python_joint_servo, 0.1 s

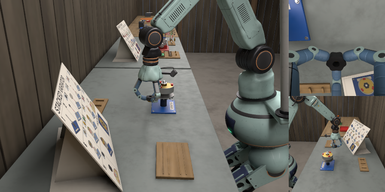R joints -21 15 109 -5 46 -35, 402 161 98, 0 1 -100, 52 85 1, 28, tips 0 -23 131, 19 10 132, -19 10 132. Torso joints 192. Base. Camera 372 1157 512, 5 -93 -37, -100 -5 0
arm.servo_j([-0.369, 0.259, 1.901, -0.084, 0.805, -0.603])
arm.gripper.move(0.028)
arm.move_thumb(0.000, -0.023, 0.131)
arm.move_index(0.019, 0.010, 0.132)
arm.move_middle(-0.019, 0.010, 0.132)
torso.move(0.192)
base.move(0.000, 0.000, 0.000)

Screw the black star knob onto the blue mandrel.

arm.servo_j([-0.311, 0.177, 1.932, -0.071, 0.860, -0.934])
arm.gripper.move(0.013)
arm.move_thumb(0.000, -0.017, 0.128)
arm.move_index(0.008, 0.005, 0.126)
arm.move_middle(-0.008, 0.005, 0.126)
